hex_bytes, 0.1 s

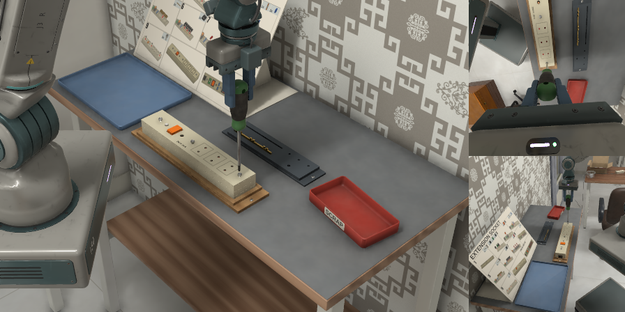R -2 718 1134, -1 100 -1, 79 1 62, 31. Base. Camera 951, -1 60 80, 100 1 0

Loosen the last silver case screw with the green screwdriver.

80A8097FE800808AC1CD9800800800
